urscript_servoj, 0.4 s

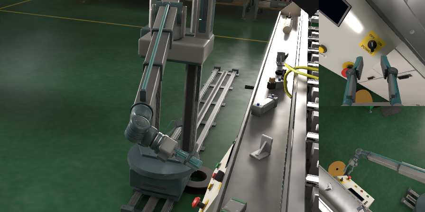R joints -11 79 284 263 68 -76 39, 1020 388 826, -1 91 -40, 71 29 64, 40. Torso joints 624. Camera 2285 618 1583, -88 -25 -40, -30 95 4
servoj([-0.1833, 1.3750, 0.284, 0.263, 1.1856, -1.3331, 0.6774])
rq_move(150)
set_torso([0.624])

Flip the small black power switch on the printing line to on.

servoj([-0.2271, 1.3627, 0.286, 0.265, 1.1964, -1.2774, 0.6768])
rq_move(179)
